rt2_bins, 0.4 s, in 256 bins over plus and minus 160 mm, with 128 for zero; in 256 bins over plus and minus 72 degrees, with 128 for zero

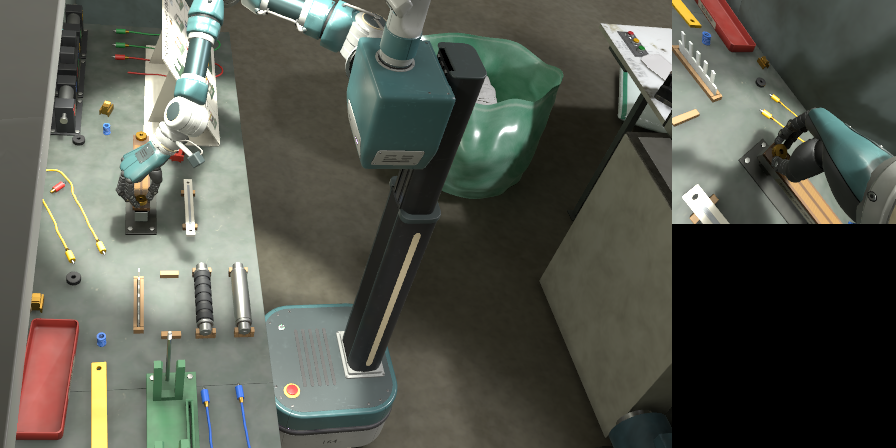R 546 -4 95, -1 -2 -100, 94 34 -2, 18, tips 16 29 124, 24 61 126, 6 63 125, -10 43 56, -22 42 51. Base. Camera 574 1259 1389, -25 -65 -72, -97 18 18

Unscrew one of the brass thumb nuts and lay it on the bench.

0 128 128 128 128 128 164 249 128 128 128 128 128 128 128 128 128 128 128 128 128 128 128 128 128 128
